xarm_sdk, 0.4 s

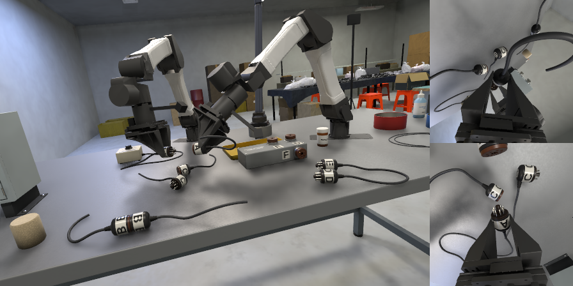R 454 -182 75, 8 10 -99, 99 6 8, 31. L 454 -57 88, 59 -57 -57, 69 -2 73, 31. Camera 977 197 250, -89 -38 -26, -36 92 -12
right.set_servo_cartesian([453.7, -181.7, 75.2, 175.2, -5.5, 94.1])
right.set_gripper_position(348)
left.set_servo_cartesian([453.9, -57.2, 88.3, 128.3, 22.3, 62.7])
left.set_gripper_position(346)

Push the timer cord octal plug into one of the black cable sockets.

right.set_servo_cartesian([451.9, -160.9, 76.5, 176.2, -6.2, 93.1])
right.set_gripper_position(235)
left.set_servo_cartesian([445.7, -84.7, 83.3, 123.6, 17.6, 59.0])
left.set_gripper_position(233)
